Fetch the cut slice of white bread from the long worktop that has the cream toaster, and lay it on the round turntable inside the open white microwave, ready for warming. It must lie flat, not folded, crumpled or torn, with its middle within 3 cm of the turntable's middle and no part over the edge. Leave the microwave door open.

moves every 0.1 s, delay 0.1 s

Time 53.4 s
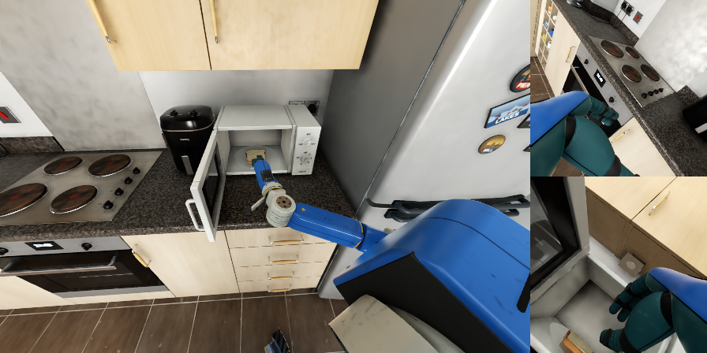C538 R492597385479554581487416553023t515528625i521566625m504566625e585604308 L380587266552536577585466459096t515512623i521394624m504394625e413599152 E471539

hold
hold
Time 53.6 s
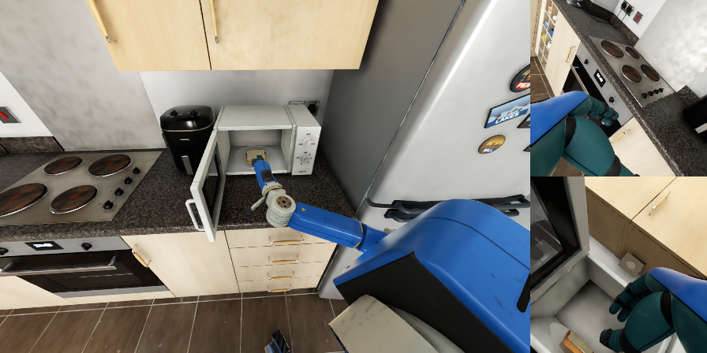C538 R492597385479554581487416553023t515528625i521566625m504566625e585604308 L380587266552536577585466459096t515512623i521394624m504394625e413599152 E471539

done
